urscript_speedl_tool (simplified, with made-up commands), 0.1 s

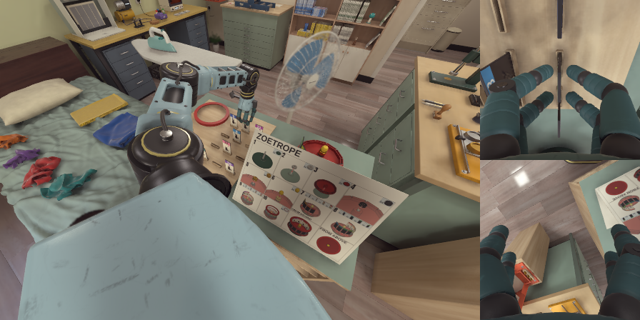R 424 268 -68, 0 100 0, -52 0 85, 112, tips 19 -66 131, 19 66 131, -19 66 131, -19 -66 131. L 30 531 630, 0 100 0, 54 0 84, 14, tips 18 15 131, 19 -15 131, -19 -16 131, -19 15 131. Base. Head 59 54. Camera 624, 0 81 59, 100 0 0

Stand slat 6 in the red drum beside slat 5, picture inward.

right: speedl(in_tool([0.000, 0.000, 0.000, 0.00, 0.00, 0.00]), a=5)
right: rq_move(0)
right: set_thumb([0.000, 0.000, 0.000])
right: set_index([0.000, 0.000, 0.000])
right: set_middle([0.000, 0.000, 0.000])
right: set_ring([0.000, 0.000, 0.000])
left: speedl(in_tool([-0.001, 0.004, 0.012, 0.00, 0.00, 0.00]), a=5)
left: rq_move(242)
left: set_thumb([0.000, -0.023, 0.001])
left: set_index([0.000, 0.020, 0.000])
left: set_middle([0.000, 0.012, 0.000])
left: set_ring([0.000, -0.015, 0.000])
set_base([0.000, 0.000, 0.00])
set_head([0.00, 0.00])
